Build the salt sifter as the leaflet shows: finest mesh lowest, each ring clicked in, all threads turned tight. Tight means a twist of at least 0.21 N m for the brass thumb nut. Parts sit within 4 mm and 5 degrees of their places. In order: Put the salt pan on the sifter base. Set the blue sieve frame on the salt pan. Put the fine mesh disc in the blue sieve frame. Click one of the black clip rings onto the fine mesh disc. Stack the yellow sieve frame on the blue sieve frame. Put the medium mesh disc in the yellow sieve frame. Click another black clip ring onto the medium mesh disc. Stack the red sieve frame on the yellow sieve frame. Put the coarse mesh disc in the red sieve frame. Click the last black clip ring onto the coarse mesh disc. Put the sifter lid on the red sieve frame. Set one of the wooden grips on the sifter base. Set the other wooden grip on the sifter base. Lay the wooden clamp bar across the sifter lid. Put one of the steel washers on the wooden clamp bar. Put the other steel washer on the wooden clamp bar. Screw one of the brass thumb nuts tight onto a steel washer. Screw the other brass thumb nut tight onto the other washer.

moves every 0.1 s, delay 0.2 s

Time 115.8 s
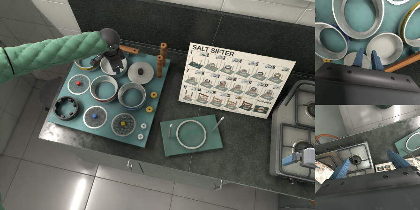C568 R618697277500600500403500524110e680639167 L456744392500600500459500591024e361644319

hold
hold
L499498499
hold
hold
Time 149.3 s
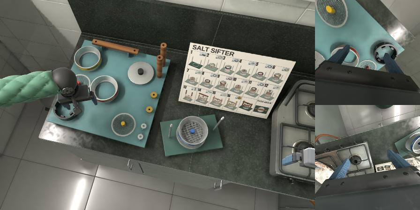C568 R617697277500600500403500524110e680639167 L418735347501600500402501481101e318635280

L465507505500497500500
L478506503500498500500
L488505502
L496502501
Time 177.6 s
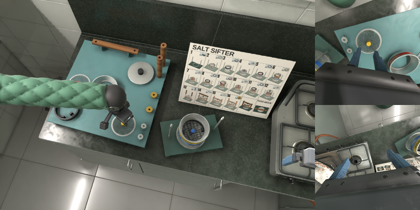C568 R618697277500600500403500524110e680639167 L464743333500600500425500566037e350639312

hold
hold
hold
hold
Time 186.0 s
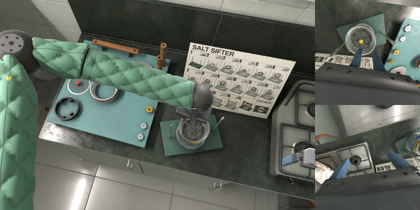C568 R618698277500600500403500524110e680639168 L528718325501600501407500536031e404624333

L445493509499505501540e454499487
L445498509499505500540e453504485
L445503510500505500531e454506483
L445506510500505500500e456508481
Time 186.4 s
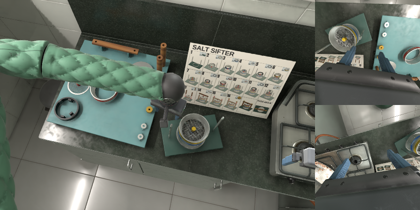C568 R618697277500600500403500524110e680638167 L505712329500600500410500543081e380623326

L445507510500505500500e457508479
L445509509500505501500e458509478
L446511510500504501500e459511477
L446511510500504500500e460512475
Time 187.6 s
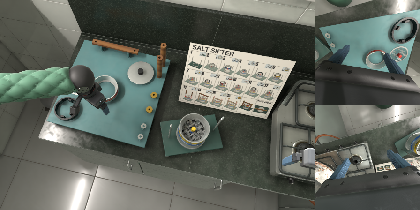C568 R618697277500600500403500524110e680639167 L435727343500600500422500562102e324635288

L447516509500505500500e482508476
L449518509500505500500e484509478
L456517507500504501500e489507484
L466518505500503501500e494506491
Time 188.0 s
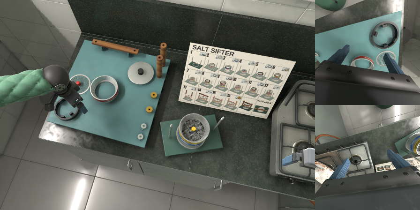C568 R617697277500600500403500524110e680639167 L412734348501600500427501568102e314638275

L479514504501502500500
L490510502
L497504499
L499500498500500501500
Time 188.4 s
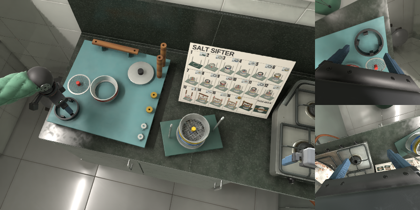C568 R617697277500600500403500524110e680639167 L400741351501600500430501571102e311641271

L500498499
hold
hold
hold
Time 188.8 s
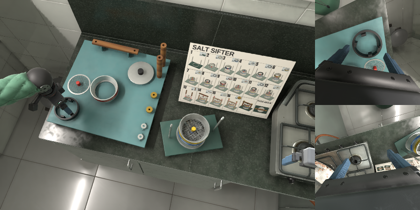C568 R617697277500600500403500524110e680639167 L399742351500600500430500571102e311641271

L501499499
hold
L501498498
hold
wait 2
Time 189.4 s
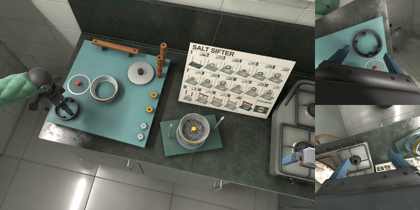C568 R617697277500600500403500524110e680639167 L399742350500600500430500571102e312641271

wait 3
L500504500
L500510500
L500516499
L500519498500501500500
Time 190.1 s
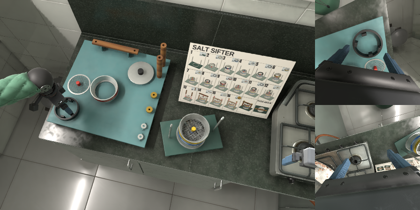C568 R617697277500600500403500524110e680639167 L399744351500600500430500571102e312641272

L499516498
L499509499
L499504499
L500500499
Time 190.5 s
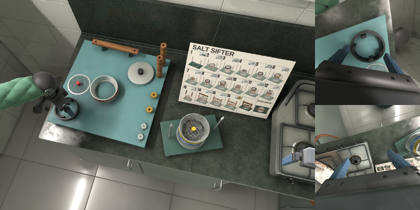C568 R617697277500600500403500524110e680639167 L399751351500600500431500572102e313643274

hold
L500498499500500500460
L500499499500500500460
L500499499500500500460
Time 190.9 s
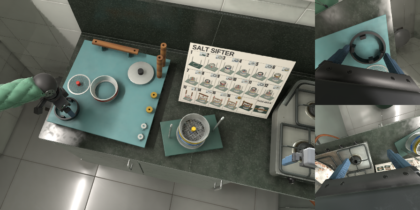C568 R617697277500600500403500524110e680639167 L399752350500600500430500572102e313643274

L500499499500500500460
L500498499500500500490
L500498499500500500490
L500498499500500500490
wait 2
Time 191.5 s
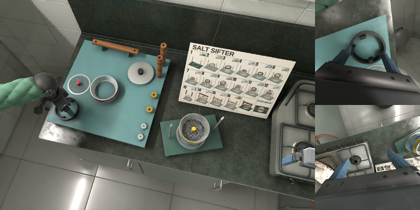C568 R617697277500600500403500524110e680639167 L399752351500600500430500572089e314643274

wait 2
L500491499
L500482499
L502468498500498500500e499491498
L507457497500497500500e499489498
L518453496500495500500e502488504
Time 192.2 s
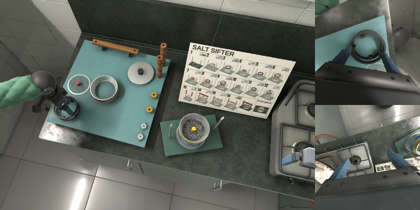C568 R617697277500600500403500524110e680639167 L400745350500600500430500571089e312641272

L529457494500492500500e507489512
Re500500507 L539463492500491500500e516487523
L544471490500491500500
L548475490500491500500
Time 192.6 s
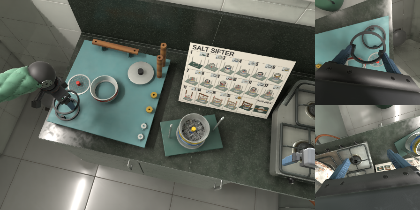C568 R617697277500600500403500524110e680638167 L411727348500600500423500563089e314636275

L549479489499492500500
L552483489500492500500e531486538
L552485489500491499500e534486538
L551487489500491499500e536488537
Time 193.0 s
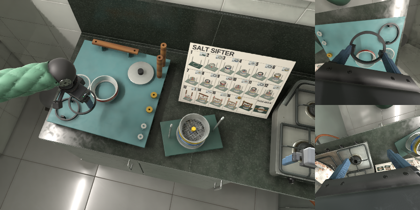C568 R617697277500600500403500524110e680639167 L433718344500600500415500553089e324632288

L553490488500492500500e538490538
L553491488500492500500e542491538
L552492489500491499500e542492535
L553492489500491499500e546493535
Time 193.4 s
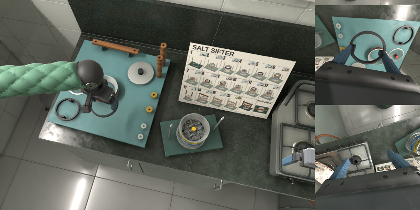C568 R618697277500600500403500524110e680639167 L456714339499600500409499541089e339626302

L553493488500491499500e547493533
L551493488500492500500e549494531
L551493489500492500500e550495529
L553492489500491499500e554496528
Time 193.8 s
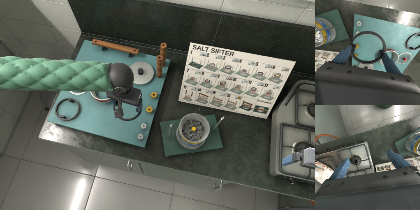C568 R618698277500600500403500524110e680639167 L479711335500600500404500528089e358623316

L552493489500491499500e554496525
L551493489500491499500e554497522
L551493489500491499500e555497519
L551494488500492500500
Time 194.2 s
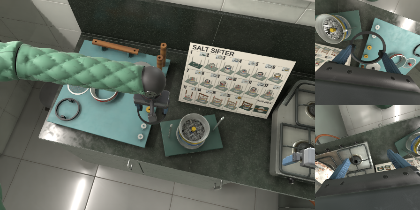C568 R618698277500600500403500524110e680639167 L503709330500600500401500515089e381620326

L553496488500492500500
L552502489501491499500
L549511490501491499500e555510512
L541524491500491499500e550516510
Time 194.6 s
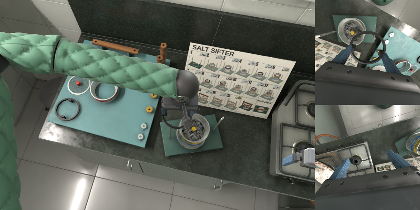C568 R618697277500600500403500524110e680639167 L525708326500600500400500502089e403619332

L530535493500492499500e542521507
L515539495500493499500
L505535498501494499500
L499524499500496500500
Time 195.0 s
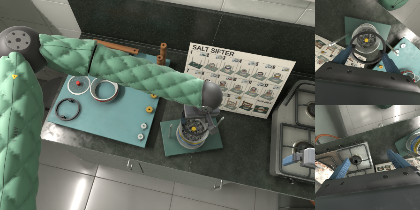C568 R618698277500600500403500524110e680640168 L540722323500600500401500490089e420626335

L498515499
L499505499
hold
L499499499
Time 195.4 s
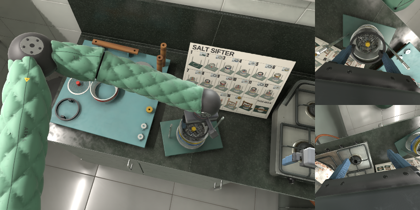C568 R618697277500600500403500524110e680639167 L540730323500600500401500486089e421631336

L499499499
hold
hold
L497498499
L497498499
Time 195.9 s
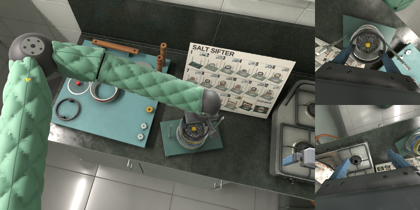C568 R618698277500600500403500524110e680639167 L540730323500600500401500486089e421631336

hold
hold
hold
hold
hold
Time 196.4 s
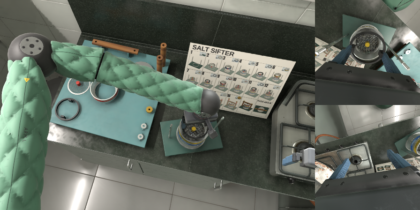C568 R618697277500600500403500524110e680639167 L539730323500600500401500486089e421631336

L499504500
L499511500
L499517499500499499500
L499521499e509514501
Re500498506 L498522499
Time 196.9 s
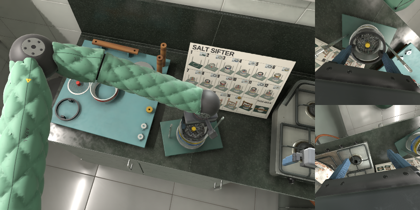C568 R618697277500600500403500524110e680639167 L540733323500600500401500486089e422634336

L499518499
L499514499
L498513499
L498509499
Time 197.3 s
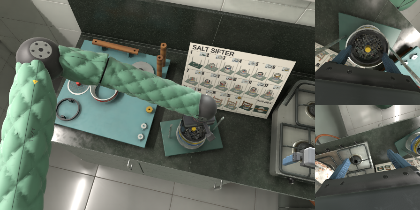C568 R618697277500600500403500524110e680639167 L540742323500600500401500486089e424638336

L498512499
hold
hold
L498512499
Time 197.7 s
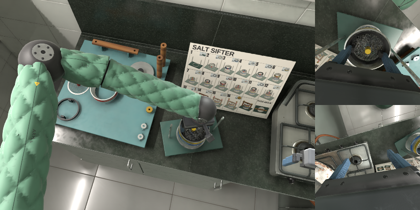C568 R617697277500600500403500524110e680639168 L540743323500600500401500485089e424638336

hold
L498511499
L498505499
L498500499
L498498499
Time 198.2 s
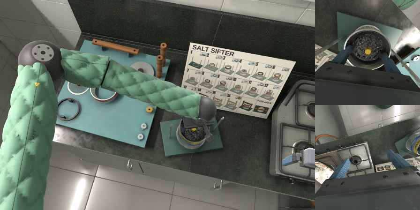C568 R618698277500600500403500524110e680639168 L540743323500600500401500485089e424639336

hold
hold
hold
L499498499500500500510
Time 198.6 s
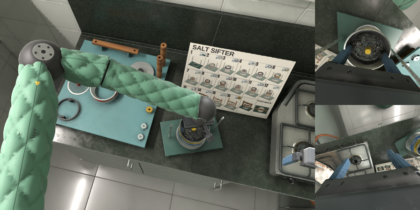C568 R618698277500600500403500524110e680639167 L540743323500600500401500486089e423638336

L499498499500500500503
hold
hold
hold
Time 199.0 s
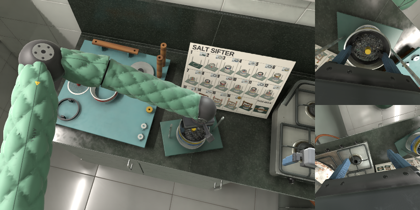C568 R618697277500600500403500524110e680639167 L540743323500600500401500486092e423638336

hold
hold
L499492500
L498484500
L497475500
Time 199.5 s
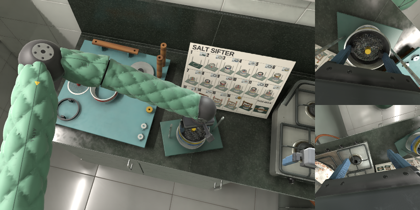C568 R618697277500600500403500524110e680639167 L540742323500600500401500486092e423638336

L494470501
L483474509e486486498
L469481518500499500460
L459491525500498500460
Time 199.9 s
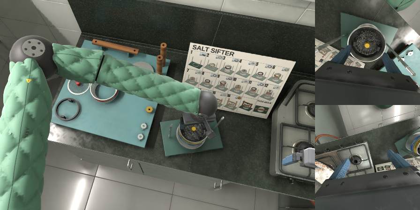C568 R618697277500600500403500524110e680639167 L536731325500600500401500486092e418631335

L454497528500498500460e461502495
L453502529500498500460e461501493
L454504528500498500472e463503492
L454505527e466508492
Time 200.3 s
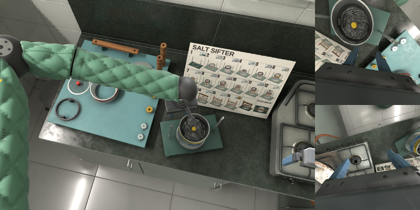C568 R617697277500600500403500524110e680639167 L518729337501600500402501483052e399629333

L455502528501499500500e467505491
L452505529501498500500e468507490
L452506529e469507489
L452504530500498500500e472504489
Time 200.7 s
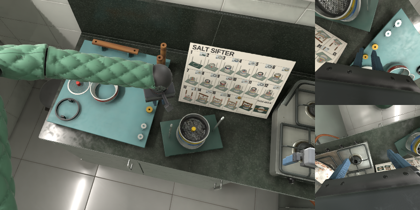C568 R618698277500600500403500524110e680639167 L499732349501600500402501481024e381631328

L454505528
L454506528500498501500
L454508528
L454509528501498500500e480508490
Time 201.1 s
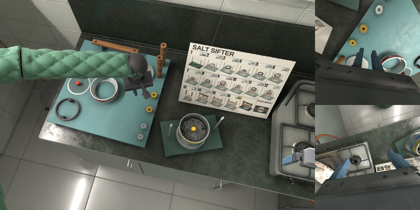C568 R618697277500600500403500524110e680639167 L478735363500600500402500478024e367633322

L455511527e483507491
L462512523e489507494
L471513517500499500500
L481512511
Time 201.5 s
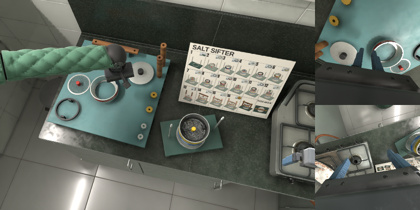C568 R618697277500600500403500524110e680639167 L460740374501600500403501476024e358636317

L491509504
L496505501
hold
hold
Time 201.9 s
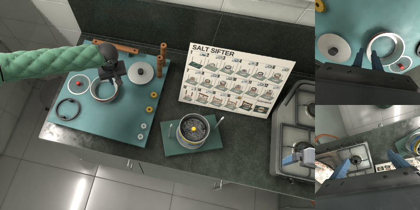C568 R618697277500600500403500524110e680639167 L455745378501600500403501475024e356638316

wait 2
L499499499
hold
L500499499
hold
L499499499
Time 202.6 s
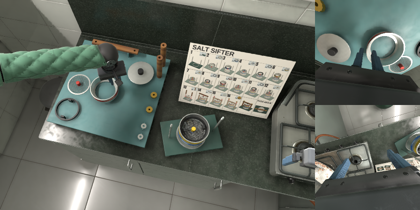C568 R618697277500600500403500524110e680639167 L455745378500600500403501475024e356638316

hold
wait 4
L499504499
L498510499
L498516499500499501500
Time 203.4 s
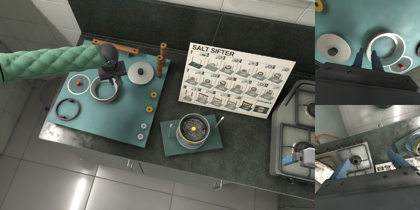C568 R618697277500600500403500524110e680639167 L455745378500600500403501475024e356639316

L499518500
L499515499500500500500e510507506
L498510499
hold
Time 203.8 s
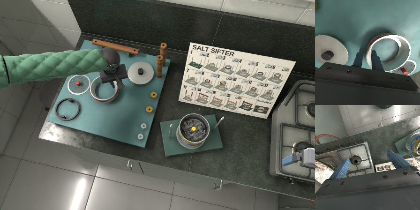C568 R618698277500600500403500524110e680639167 L455753377499600500403500475024e358642317

hold
L499498499
L499499499500500500476
hold
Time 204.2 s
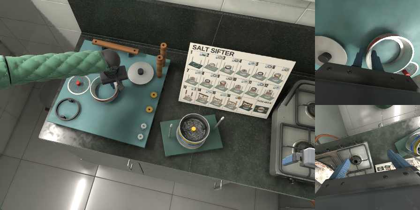C568 R618697277500600500403500524110e680639167 L455754377500600500403500475024e358642317

hold
hold
hold
hold
hold
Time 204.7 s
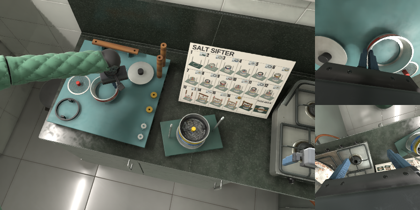C568 R618697277500600500403500524110e680639167 L455754378499600500403499475006e359642318

hold
L499492499
L501482498
L509470495500498500500
L519462490500497500500e511485506
L529459485499496501500e517482509
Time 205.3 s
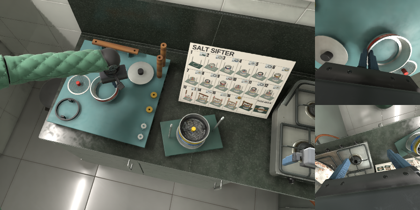C568 R618697277500600500403500524110e680639167 L456750377500600500403500475006e358639317

L536461482499496501500e523484512
L539466480499496501500e528487514
L541467480499495501500e529487514
L540470480499495501500e531488514
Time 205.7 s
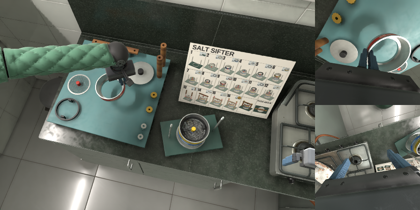C568 R618697277500600500403500524110e680639167 L470733371499600499405499469006e365631320

L541470479499495501500e533488514
L543470479500496501500e536488514
L543471478500496500500e537488513
L543473478499495500500e538487512
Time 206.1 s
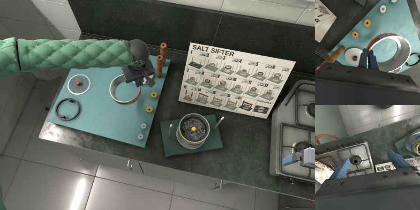C568 R618698277500600500403500524110e680639167 L488721362497600498408497462006e377625325

L542474479499495501500
L544475478499495501500
L544476478499495501500
L545479478500496501500e546489509
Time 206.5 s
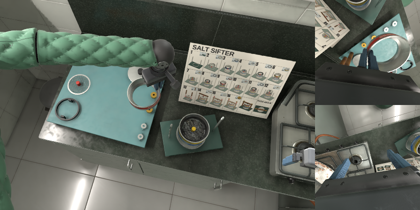C568 R618697277500600500403500524110e680639167 L507710353496600497411495455006e392618329

L546483477500496501500e549490508
L548489475500495501500e552497508
L547497476499495501500e552503507
L544510478500496500500e552509506
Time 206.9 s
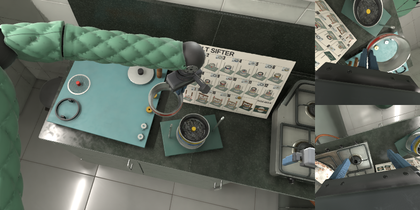C568 R618697277500600500403500524110e680639167 L528702343495600496414494449006e411614332

L540523480500496500500e550516505
L530535485500495500500e543525505
L520542489499495501500e533530505
L510543493500496501500e526530504
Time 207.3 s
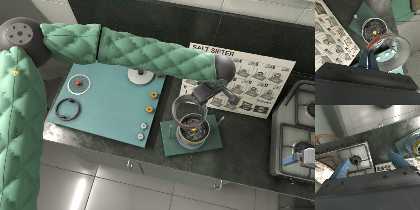C568 R618698277500600500403500524110e680639168 L547709334494600496418492443006e430618334

L503536496500497500500e517526503
L501525497e512521502
L499513498500499500500e509514501
L498505499e508508500
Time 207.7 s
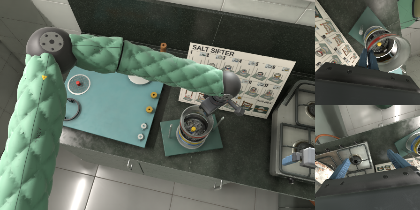C568 R618697277500600500403500524110e680638168 L551726332493600494422491439006e436627335

hold
hold
hold
hold
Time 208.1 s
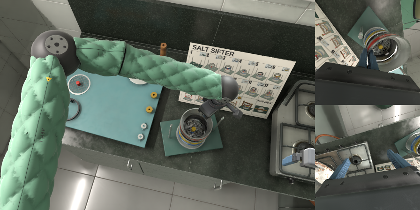C568 R618697277500600500403500524110e680639167 L551729332493600495422491438006e436628335

hold
hold
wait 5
L498503499
L498508499
